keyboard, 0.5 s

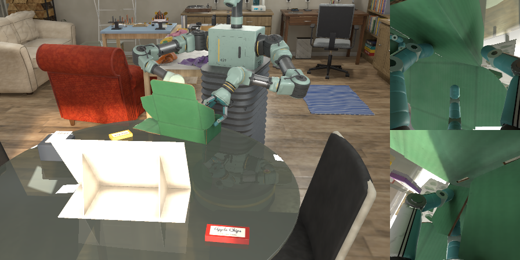R -157 727 1655, -23 72 -66, 94 0 -33, 1, tips 0 -10 145, 3 5 147, -9 4 147. L 44 653 1580, -61 71 -36, 78 46 -42, 82, tips 0 51 147, 43 -18 146, -43 -26 147. Base. Camera 762, -1 41 91, 100 2 0

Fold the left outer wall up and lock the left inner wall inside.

R> x1 L> r11 x1 index 1 -7 1
